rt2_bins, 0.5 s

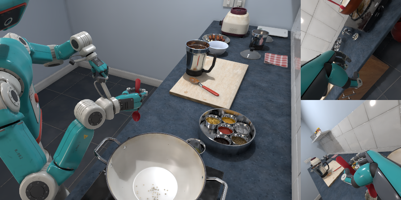R 379 -132 288, 55 82 -15, 84 -55 4, 5, tips 11 20 72, 12 39 73, 4 30 42, -7 29 37, -14 27 33. L 298 119 182, 0 0 -100, -64 77 0, 16, tips 10 -13 72, 11 -48 73, 4 -29 49, -6 -27 43, -14 -26 39. Camera 237 -654 655, 26 76 -60, 95 -32 0

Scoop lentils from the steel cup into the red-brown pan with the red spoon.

0 150 158 84 132 126 79 255 128 128 128 128 128 128 128 128 128 128 128 128 128 128 128 128 129 128 128 128 128 192 128 128 128 128 128 128 128 128 128 128 128 128 128 128 128
